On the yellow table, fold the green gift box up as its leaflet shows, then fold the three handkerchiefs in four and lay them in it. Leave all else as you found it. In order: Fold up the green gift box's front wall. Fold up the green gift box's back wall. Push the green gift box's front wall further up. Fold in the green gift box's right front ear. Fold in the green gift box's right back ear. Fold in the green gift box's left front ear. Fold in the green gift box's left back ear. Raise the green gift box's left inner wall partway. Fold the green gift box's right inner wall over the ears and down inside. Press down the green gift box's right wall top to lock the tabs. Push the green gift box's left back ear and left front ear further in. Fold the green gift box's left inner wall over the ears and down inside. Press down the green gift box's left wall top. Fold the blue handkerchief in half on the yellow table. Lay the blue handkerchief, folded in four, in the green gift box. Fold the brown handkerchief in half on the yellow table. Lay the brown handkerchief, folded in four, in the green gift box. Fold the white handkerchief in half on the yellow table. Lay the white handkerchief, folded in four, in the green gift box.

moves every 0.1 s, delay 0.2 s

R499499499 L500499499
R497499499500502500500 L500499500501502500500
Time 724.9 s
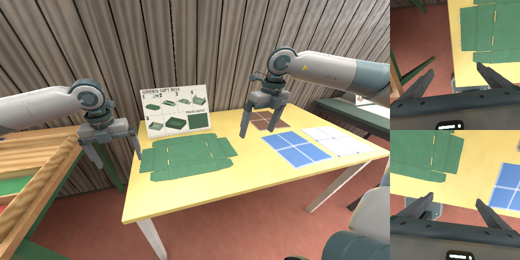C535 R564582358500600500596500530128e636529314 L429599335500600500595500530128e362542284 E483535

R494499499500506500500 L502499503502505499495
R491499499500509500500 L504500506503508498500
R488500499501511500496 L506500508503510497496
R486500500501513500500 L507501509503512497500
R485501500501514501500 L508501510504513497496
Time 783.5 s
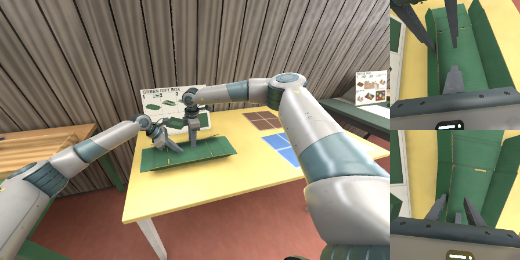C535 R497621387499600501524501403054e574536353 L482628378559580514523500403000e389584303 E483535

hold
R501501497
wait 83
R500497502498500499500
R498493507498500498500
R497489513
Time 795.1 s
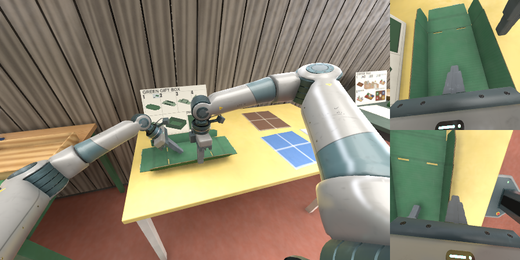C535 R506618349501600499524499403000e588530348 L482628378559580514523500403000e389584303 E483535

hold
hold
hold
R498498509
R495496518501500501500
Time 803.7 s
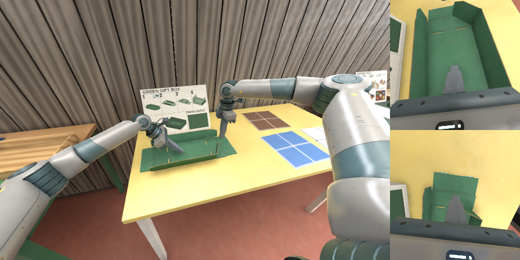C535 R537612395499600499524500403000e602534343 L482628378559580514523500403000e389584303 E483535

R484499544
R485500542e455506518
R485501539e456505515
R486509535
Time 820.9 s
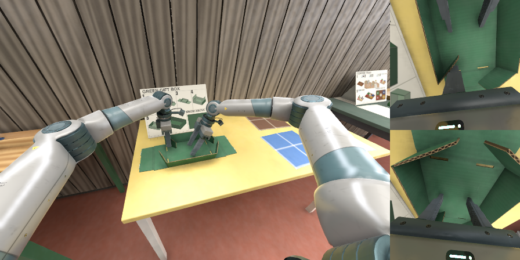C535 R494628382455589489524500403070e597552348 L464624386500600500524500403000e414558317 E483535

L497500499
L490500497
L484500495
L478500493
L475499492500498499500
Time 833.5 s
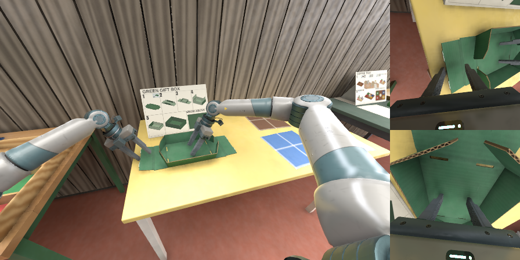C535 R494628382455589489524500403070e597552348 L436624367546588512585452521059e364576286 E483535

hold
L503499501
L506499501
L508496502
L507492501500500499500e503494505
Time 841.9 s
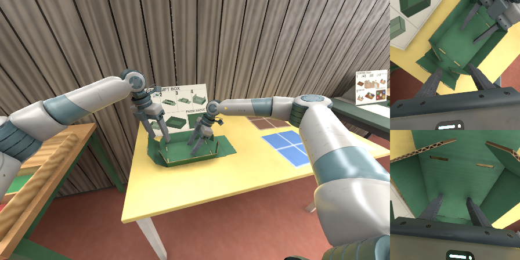C535 R494627382455589489524500403070e597552348 L462596367519598505585486450079e389550307 E483535

L520504492504521500500
L521506491505521500500
L521508491505522500503
L521510491505521500500
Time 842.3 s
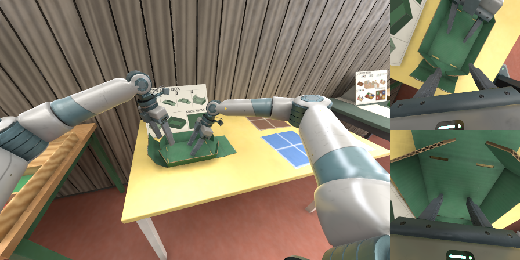C535 R494628382455589489524500403070e597552348 L469598364520598505571489431082e391552308 E483535

L521511492504521501500
L521512493504521501500
L520513495504520501500
L519515496504519500500
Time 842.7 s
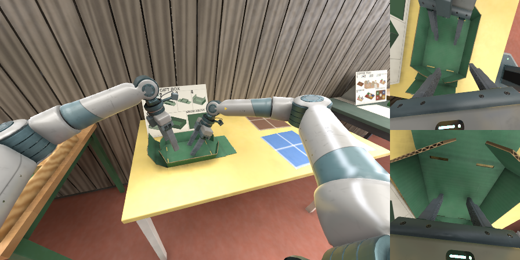C535 R494628382455589489524500403070e597552348 L476601361521598505553493415085e394554310 E483535

L519517497504517500503
L518523499504515500500
L517528500503512500500
L514532501502510500500
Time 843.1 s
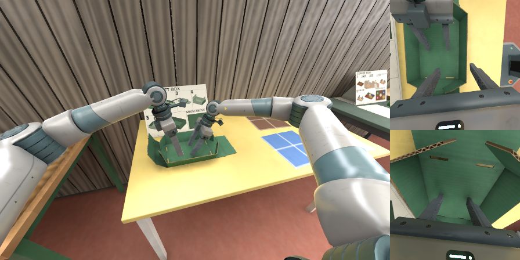C535 R494628382455589489524500403070e597552348 L482607361522597506535498406088e398558312 E483535

L510531502502508500500e508516503
L504529506502506500500
L499527510
L497524513
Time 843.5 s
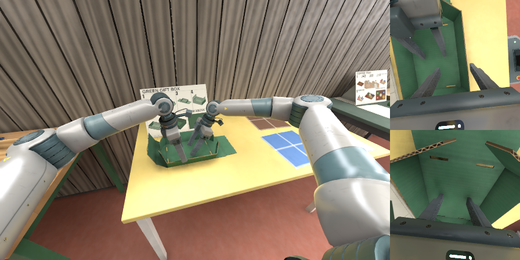C535 R494628382455589489524500403070e597552348 L486616361522597505525500403088e400563313 E483535

L496522515500500500500
L495520515
L495518515
L496512511
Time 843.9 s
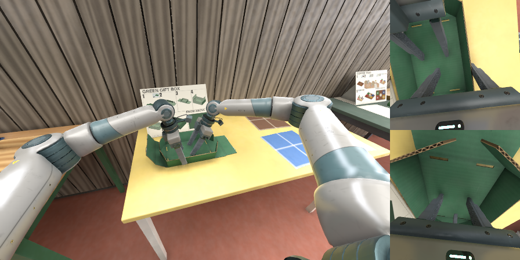C535 R494628382455589489524500403070e597552348 L485624366522597505524500403088e402567313 E483535

hold
L498503503501500500497
L499502502
hold
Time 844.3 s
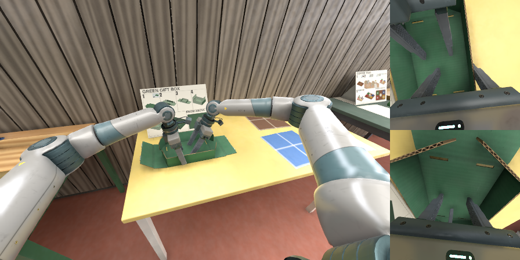C535 R494628382455589489524500403070e597552348 L484626368522597505524500403087e403569313 E483535

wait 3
L499503501
L499505501
L499507501
L499507501
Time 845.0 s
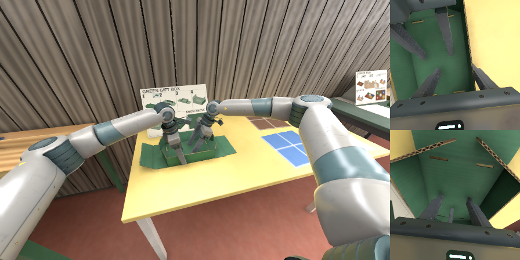C535 R494628382455589489524500403070e597552349 L484627368522597505524500403087e403569313 E483535

L499506501
L498505501
L498506501
L498507501
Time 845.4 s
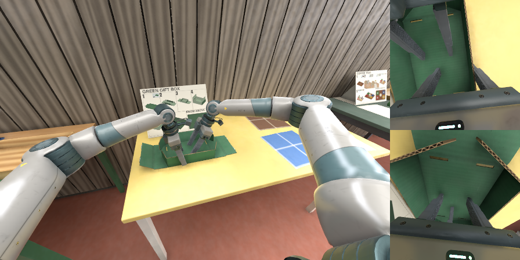C535 R494628382455589489524500403070e597552349 L484628368522597506524500403087e403570313 E483535

L498508501
L498509501
hold
hold
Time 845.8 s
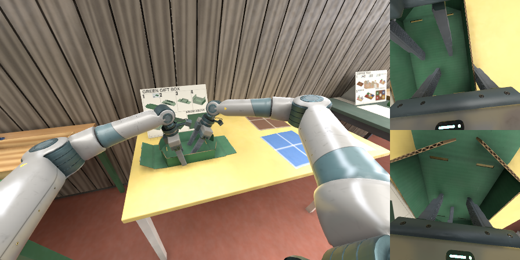C535 R494628382455589489524500403070e596552349 L484628368522597507524501403087e402570313 E483535

R502497500500500497497
R504492499501500496494 L498509501
R506483500501500494500
R507474500502500494496
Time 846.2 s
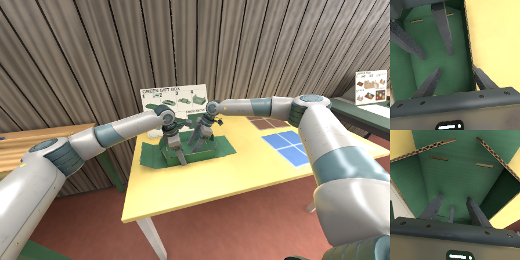C535 R495627382457590489524500403064e596551349 L484628368521597507524502403086e402570313 E483535

R509470501502500493500
R511471502502499493494 L499508499
R513473503503495493500
R516475504504490493493
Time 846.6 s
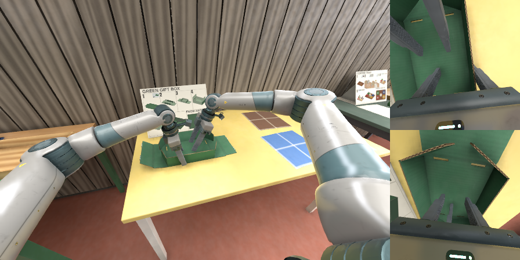C535 R497619382463593491524500403054e596545348 L484628368521597508524503403086e402570313 E483535

R519477504505485493500 L499509499
R522477505506483493492e500483497
R525479505507482493500
R527481507507481493492
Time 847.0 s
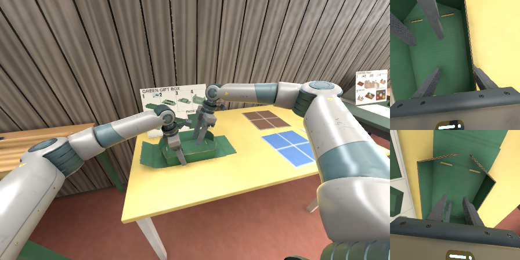C535 R503611384471595492537503407039e596540347 L484629368521597508524503403086e402570313 E483535

R528485507507481492500
R529489508507480492494
R529493507507480493500
R528497507505479494495
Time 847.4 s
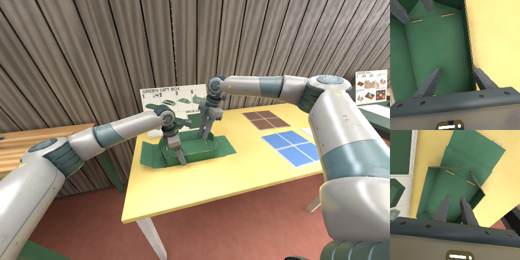C535 R512606386481598495556507418025e598536345 L484629368521597508524503403086e402570313 E483535

R527499507504478495500
R526500507504477496494
R526501506504477496500
R526502506504477496495e507501497
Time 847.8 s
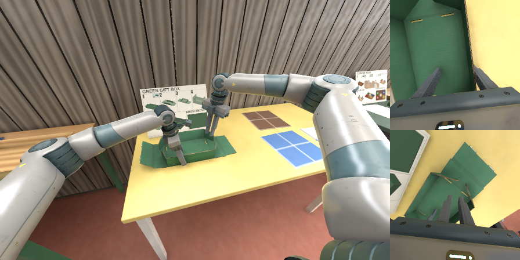C535 R521605388487599496575507434014e601536344 L484629368521597508524503403086e402570313 E483535

R526502506503477496500e508500496
R526502507503477496500
R527503507503478496500
R528503507503478496493
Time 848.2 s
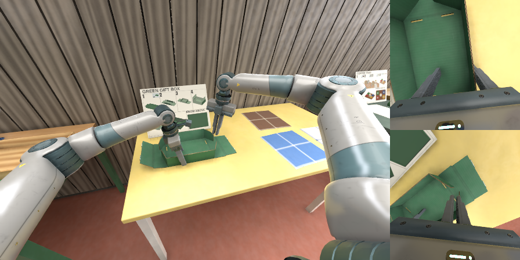C535 R530606390492600497590506456008e604536342 L484629368521597508524503403086e402570313 E483535

R528504507503478496500
R529505508503479497500
R533509508502479497500
R535514509501480497500
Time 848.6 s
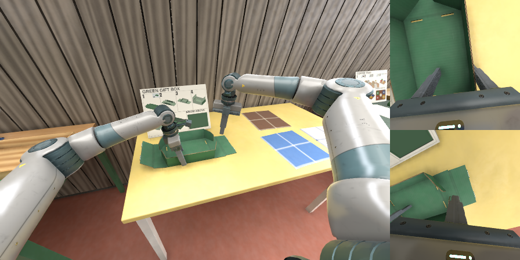C535 R539607393496600499598504479000e608538340 L484629368521597508524503403086e402570313 E483535

R535519509501480498500
R533522508501481498500
R527524507501482498500e511509494
R520524505501483498500e507510497
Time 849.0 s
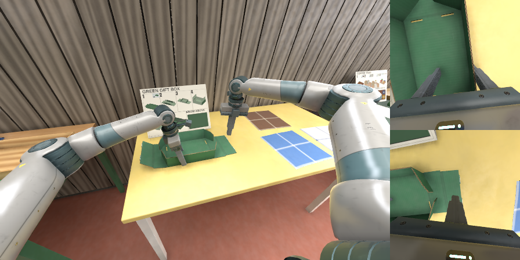C535 R550613396498600500600502502000e614542338 L484629368521597508524503403086e402570313 E483535

R512526503501486498500e502508500
R507527502501490498500e500512502
R504528500501492497500e498511503
R501526500501494498500
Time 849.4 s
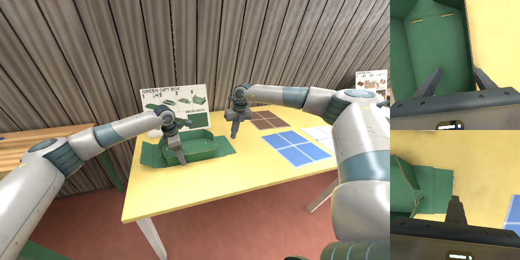C535 R556621397500600501598499519000e616544337 L484629368521597508524503403086e402570313 E483535

R500519500
R500510500500498499500
hold
hold
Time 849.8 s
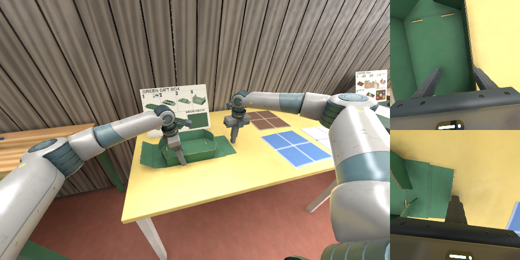C535 R556628397502600501597497524000e615547338 L484629368521597508524503403086e402570313 E483535

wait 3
R499500500
hold
hold
R499500500 L499508499497500499505
L499508498
L500507496497500499505
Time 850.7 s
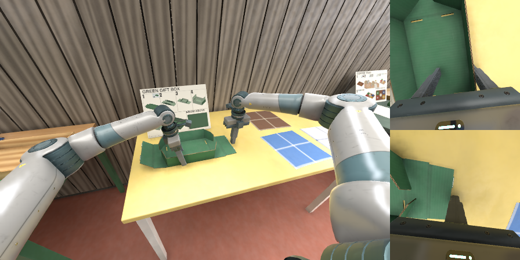C535 R556628397503600501597497524000e615547338 L484629369521597508524503403091e402570313 E483535

L500507494
L501507494497500500504
L501507493
L501507492498500500505
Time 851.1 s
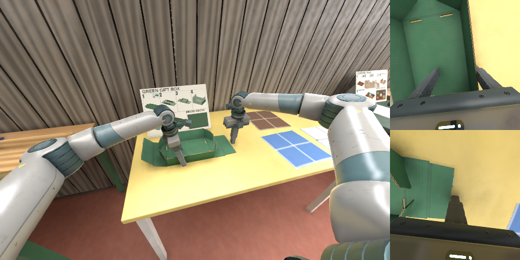C535 R556628397503600501597497524000e615547338 L484629368521597508524502403100e402570312 E483535

L501507491
L501507491498500499505
L502507491
L502507492498500499506
